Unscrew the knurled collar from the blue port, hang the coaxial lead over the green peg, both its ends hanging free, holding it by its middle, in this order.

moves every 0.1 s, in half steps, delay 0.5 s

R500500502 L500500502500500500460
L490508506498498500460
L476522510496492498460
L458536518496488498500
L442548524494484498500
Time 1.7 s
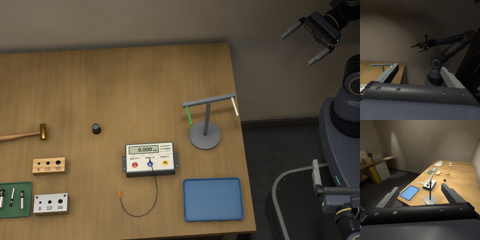C561 R587809480421522443441499581110e698770480 L598785377502515599600497498110e675776319

L430556526492480498460
L422566528492476498460
L418570532492474496460
L414574532490474496473e448520486
L414572532490474498500e444522486
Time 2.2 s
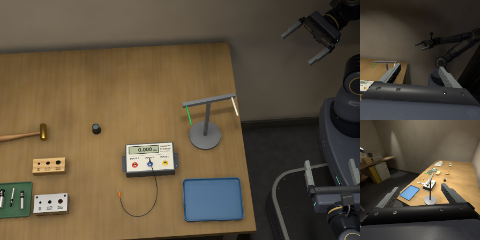C561 R587809480421522443441499581110e698770480 L591791380497517598600496504093e672776319

L412572532490472498500e440522490
L414572532492472498500
L416572530492472498500
L414572528492472496500
L414572530492472496500
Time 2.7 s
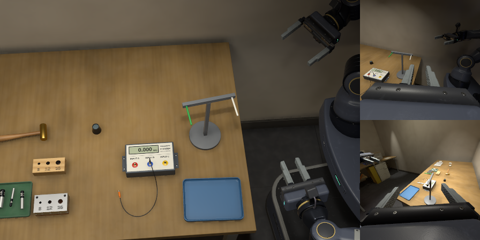C561 R587809480421522443441499581110e698770480 L572807387479524595597494523030e660780316

L416570530494474498500
L414572530494472498500
L416570526492472498500
L416570528492472500500
L416572528494472500500
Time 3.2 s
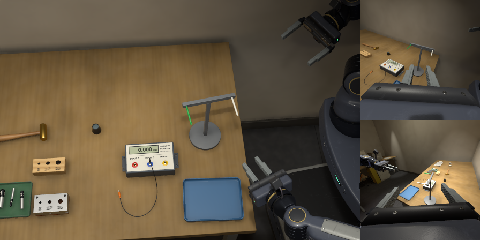C561 R587809480421522443441499581110e698770480 L547828396457532585588494547030e642786314

L418570528496474500500
L416572528496472498500
L416570528494472498500
L416568528494470500500
L416570526494466502500
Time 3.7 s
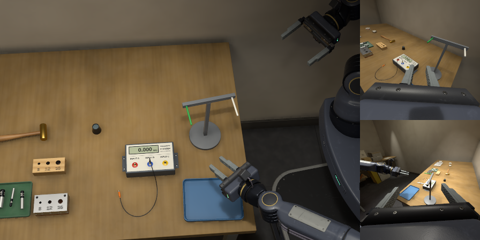C561 R586809480421522443441499581110e698770480 L524848404439537570574496567030e621796320

L420570526496470500500e440564568
L422570528498480500500e446562574
L432560526500488502500
L442554524
L454542520500498500500
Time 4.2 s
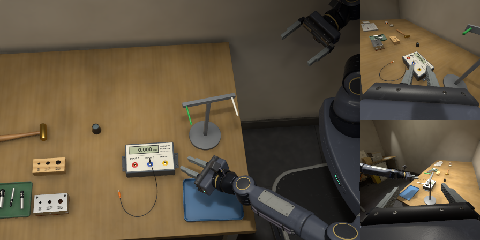C561 R586809480421522443441499581110e698770480 L501867412424540551556498583030e601811332

L466532516
L480518510
L492508502
hold
L502498500
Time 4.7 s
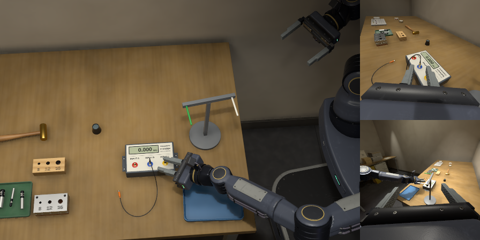C561 R586809480421522443441499581110e699770480 L483884419418541540544500590030e588827349

hold
hold
hold
L504496498
hold
hold
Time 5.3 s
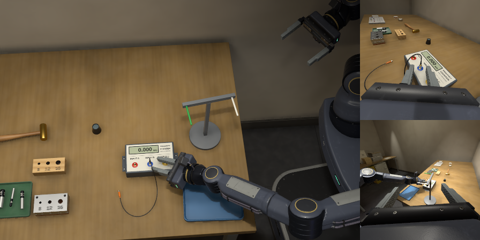C561 R586809480421522443441499581110e698770480 L479888421418541540544500590030e585832356

hold
L492502506496516502490
L484508512490530504500
L480510514488538504500
L482508516488538506500
L482508514490536506500
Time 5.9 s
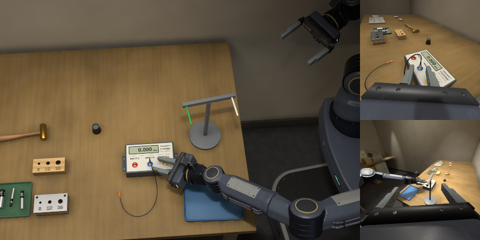C561 R586809480421522443441499581110e698770480 L479888421418541540544500590030e586832355

L486508510494530506500
L494504506496518504500
hold
hold
L502496498500500500480
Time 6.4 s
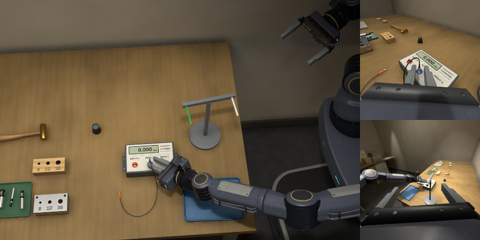C561 R586809480421522443441499581110e698770480 L475890424429542556565508576020e584834364

hold
hold
hold
hold
hold
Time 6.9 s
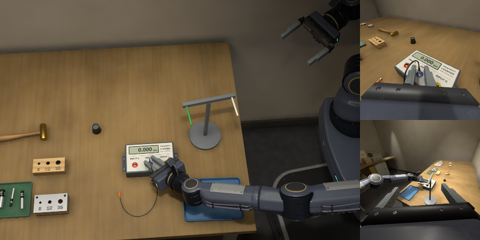C561 R586809480421522443441499581110e699770480 L473891425437543565575513565020e583841371

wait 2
L500500500502486500500
L500500498506470498500
L500500498508456494500
L500500496508446492500
L500498496510440494500
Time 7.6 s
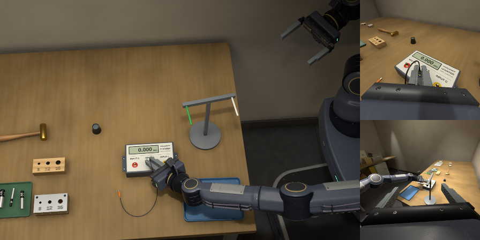C561 R586809480421522443441499581110e698770480 L473891425437543565575512565008e583841371

L500498496514436494500
L500498496516434496500
L500498496516436498500
L502498496516438500500
L502498496514442500500
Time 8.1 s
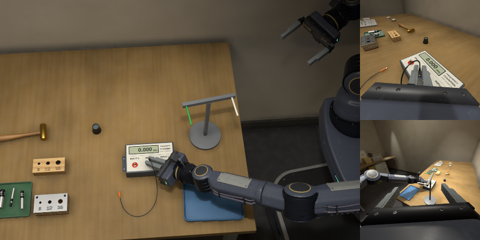C561 R586809480421522443441499581110e698770480 L472891425419542541547506588008e583834368

L502500496512452502500
L504500498512462502500
L504500498508478502500
hold
hold
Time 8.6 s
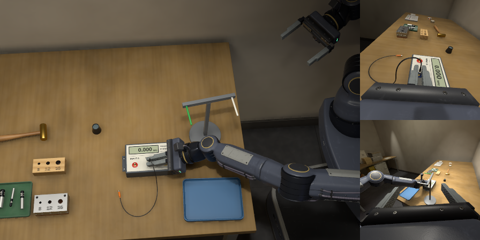C561 R586809480421522443441499581110e698770480 L472891423410542493490494599008e582833382

L504500500502500500510
L504500500502500500509
hold
hold
hold
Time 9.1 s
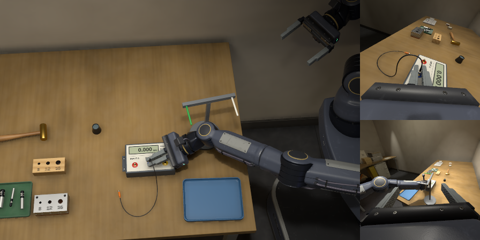C561 R586809480421522443441499581110e698770480 L472891423413542475467488594008e584840396

hold
L500498500500504500500
L498498500498520500500
L498496500494538500500
R504498496 L500494502488556500500
L502498504484568500500
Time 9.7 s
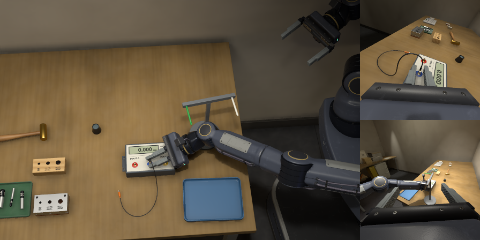C561 R586809480421522443441499581110e699770480 L473891423413542475467488594018e584840396

L502498506484576500500
L504498506484584502500
L506498506484582506500
L506500504486576508500
L506500504490564506500
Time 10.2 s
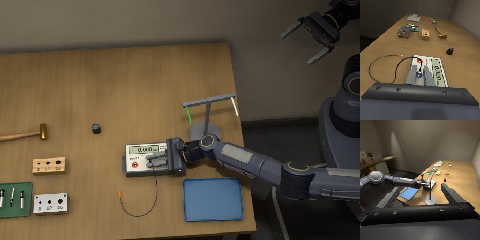C561 R586809480421522443441499581110e699770480 L472891424409541500498494600017e583834384

L506498500492550506483
L506498500496530504500
hold
hold
hold
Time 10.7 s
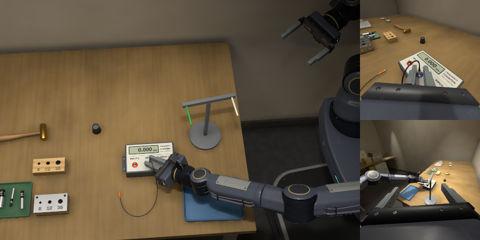C561 R586809480421522443441499581110e699770479 L472891425427542554562509578017e583835367

hold
L502498500500496502500
L500498500502482500500
L498496498506464496500
L498496498510446494500
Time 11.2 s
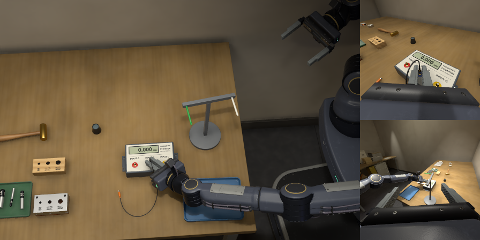C561 R586809480421522443441499581110e699770479 L473891425437543565575512565009e583842371

L498496496512434492500
L498496496516424494500
L498496496518420496500e494482580
L498496496518422498500
L500496496518426500500
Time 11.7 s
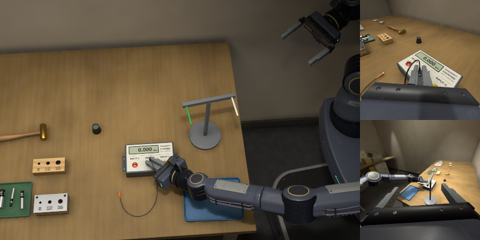C561 R587809480421522443441499581110e699770479 L473891425426542553561508578008e583838368

L500496496516438502500
L502498496514452504510
L502498498510474504509
L502498498506490502500
hold
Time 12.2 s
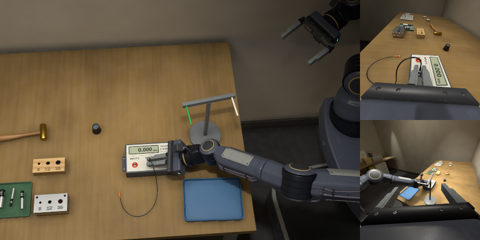C561 R586809480421522443441499581110e699770480 L472891423409542498496495600008e583830382

hold
hold
L500498500500504500500
L500496502496520500500
L500496502492538500500
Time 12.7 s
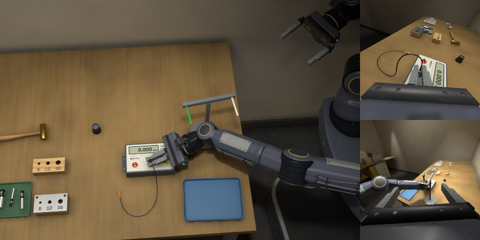C561 R586809480421522443441499581110e699770479 L472891423413542474467488594015e584839397

L498496500488556500500
L500498502486568500500
L502498504484578500500
L504498506484582502500
L506500506484580506500
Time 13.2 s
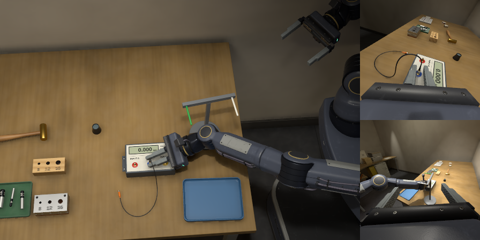C561 R586809480421522443441499581110e699770480 L472891423411542483476490597017e584837394

L506500504486576508500
L506500500490564508500
L506498500492550506483
L506498500496528504500
hold
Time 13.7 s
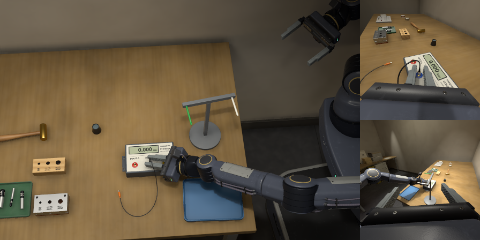C561 R587809480421522443441499581110e699770480 L472891425417542535540504591017e583830373

hold
L502498500
L502498500500502500500
L502498500500498500500
L500498500502482498500
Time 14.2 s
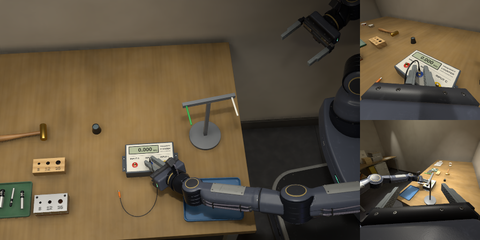C561 R586809480421522443441499581110e699770479 L473891425437542565575513565015e583842370

L498498498506462496500
L498498498510446494500
L498498496512434492500
L498498496516424494500
L498498496518420496500
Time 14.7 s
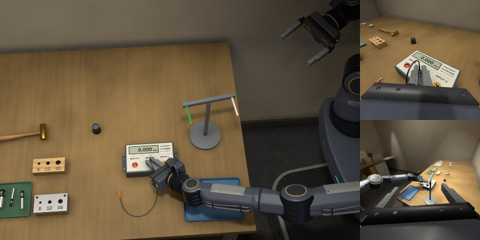C561 R587809480421522443441499581110e699770479 L473891425435542563573512567008e583843370

L500498496518422498500
L500498496518426500500
L502498496516440502500
L502498496514454502500
L502498498508472502500
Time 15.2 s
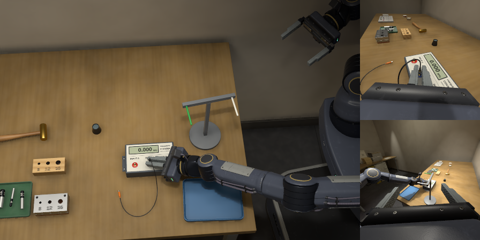C561 R586809480421522443441499581110e698770480 L472891424412542522524500597008e583829373

hold
hold
hold
L502498500504500500510
L502498500504500500509
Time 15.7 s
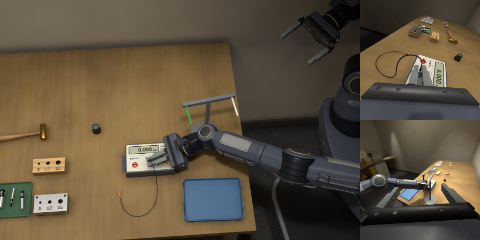C561 R586809480421522443441499581110e699770480 L472891423413542476469489594008e584836396

hold
hold
hold
hold
L500496498498510500500
L500496500494528500500
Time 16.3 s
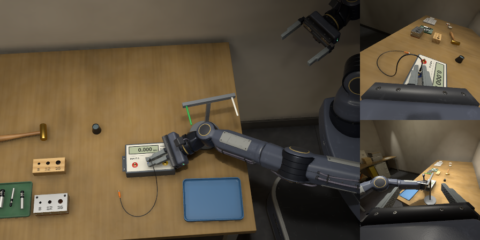C561 R586809480421522443441499581110e699770480 L472891423413542475467488594008e585837398

L500496500490546500500
L500498502486564500500
L502498504486574500500e494474410
L504500506484580502500
L506500506484582504500
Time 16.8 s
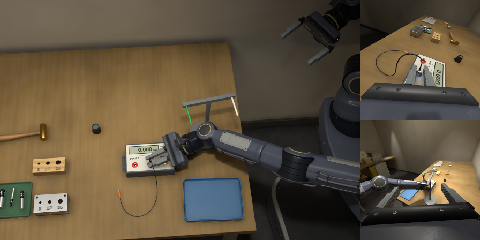C561 R586809480421522443441499581110e699770480 L472891423412542477470488595017e584836397

L506498504484580506500
L504498500488568508500
L504498500490558508500
L504498500494538506483
L504498500498518504500
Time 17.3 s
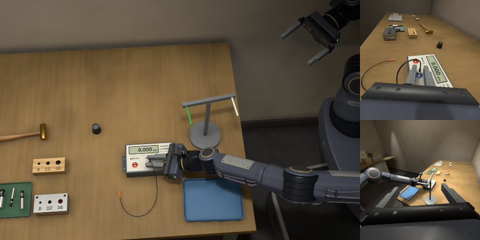C561 R587809480421522443441499581110e699770479 L472891425412542524526500597017e583829376

hold
L502498498
L502498498500500500500
hold
L502498498502490498500
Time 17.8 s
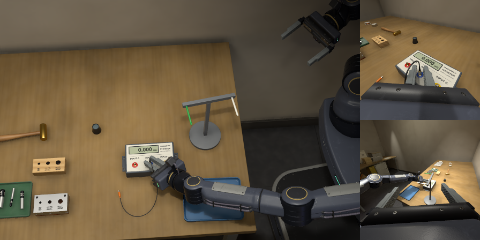C561 R586809480421522443441499581110e699770479 L473891425435543563574512567017e583843369

L500498498504472496500
L498498498508454494500
L498498498510438494500
L500498498514430494500
L500498496518424494500e498442598
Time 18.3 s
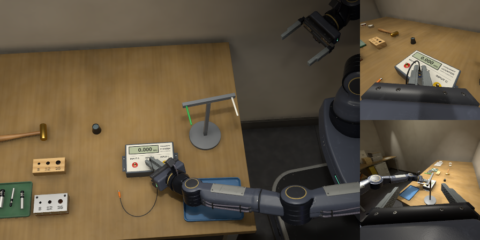C561 R586809480421522443441499581110e699770479 L473891425437542565575513565008e583844369

L500498494518422496500
L500498494518424498500
L502498496518432502500
R502498498 L502498496514442502500
L502498498510464502510
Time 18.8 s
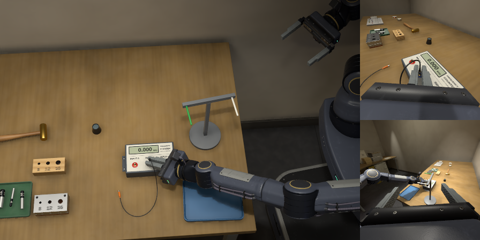C561 R586809480421522443441499581110e699770479 L472891424416542533538504592008e583830372

L502498498508484502509
L502498500
L502498500502500500500
L502498500
hold
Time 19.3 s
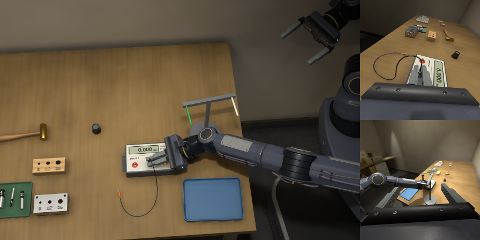C561 R586809480421522443441499581110e699770480 L472891423411542480474491596008e585833397

L500498500498510500500
L500496502494528500500
L500496502492548500500
L500496502488562500500
L502498504486570500500e494474410
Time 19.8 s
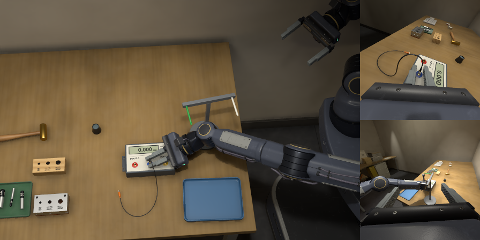C561 R586809480421522443441499581110e699770480 L472891423413542475467488594017e585836400

L504500506484576500500e494512388
L504500506484578504500
L504496504486576508500
L504496502488572508500
L504496498490560508500
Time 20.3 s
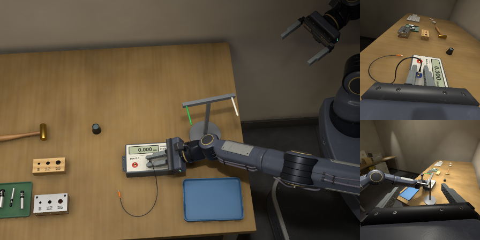C561 R586809480421522443441499581110e699770480 L472891424409541501498494600017e584827389

L506498498494542506483
L504498500498522504500
hold
L502498500
hold
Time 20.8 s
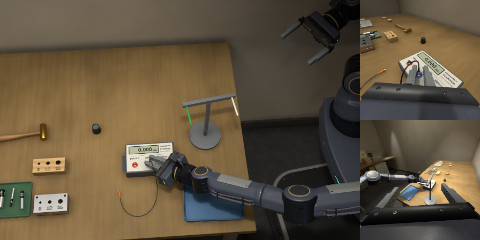C561 R586809480421522443441499581110e699770480 L472891426426543553561509579017e583838367

hold
L502498498502492500500
L500498498504476496500
L498498498506458494500
L498498498510440492500
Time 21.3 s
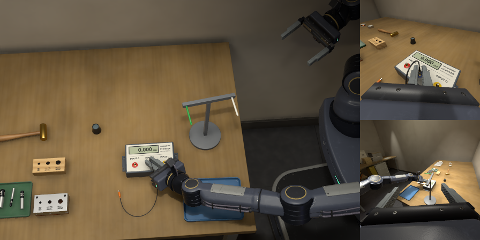C561 R586809480421522443441499581110e699770480 L473891425437542565575513565009e583844370

L500498498512432492500
L500500496514428494500
L500498496516428498500e504464604
L500496496518428500500
L500496496518428500500
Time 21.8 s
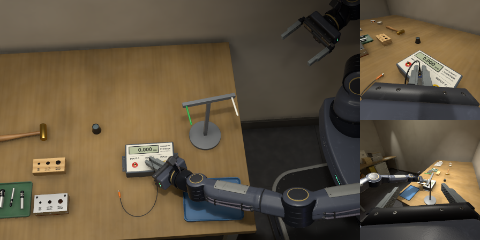C561 R587809480421522443441499581110e699770480 L472891425428542554563509577008e583839366

L502498496516440500500
L502498498514454502500
L502498498510472502500
hold
hold
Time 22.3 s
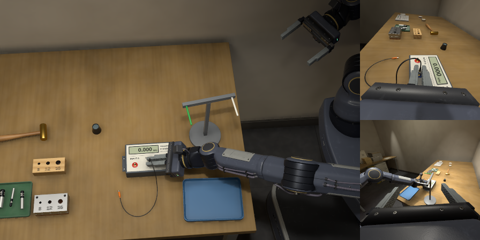C561 R586809480421522443441499581110e699770480 L472891424409542504502496600008e584826388

L502498500
L502498500502500500510
L502498500502500500509
hold
hold
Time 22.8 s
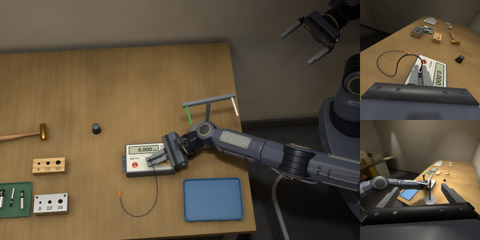C561 R586809480421522443441499581110e699770479 L472891423413542475467488594008e585836400

L502498500
hold
L502498498500504502500
L500498500496518500500
L500496500492536500500
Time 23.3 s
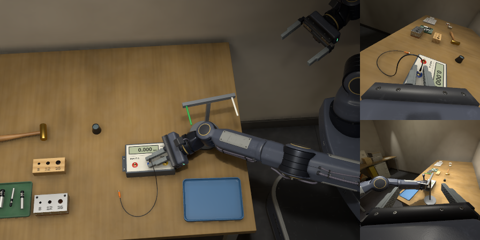C561 R586809480421522443441499581110e699770480 L472891423413543475467488594018e585836400

L500494502488556500500
L502498502486568500500
L504502504486572500500e492490402
L506502506484572500500
L504498506486572504500
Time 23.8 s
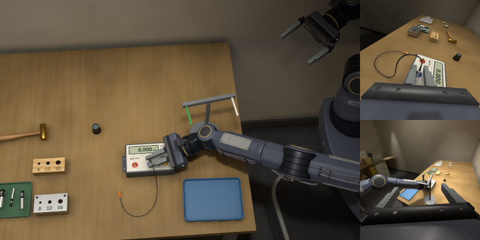C561 R586809480421522443441499581110e699770480 L472891423411542482476489596017e585834398

L502494504486576508500
L502496498488568508500
L504498496492556508483
L506498500496536506500
L504498498498516504500
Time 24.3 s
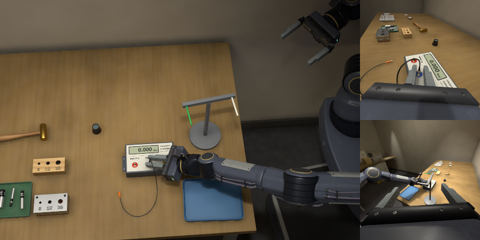C561 R586809480421522443441499581110e698770480 L472891425415543531536503593017e583827377

hold
hold
L500496500502488500500
L498496498506472496500
L498496498508452494500
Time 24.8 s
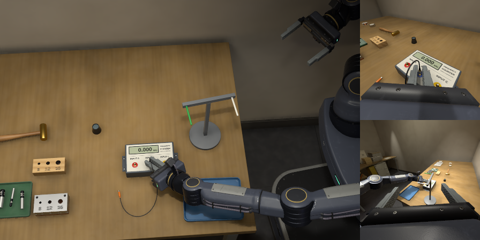C561 R586809480421522443441499581110e699770480 L473891425436543564575512565009e583844368

L498498498510436494500
L500498498514432494500e496418570
L500498498516434496500e500436602
L500498496516436496500e506462614
L498496496516432500500e510500602
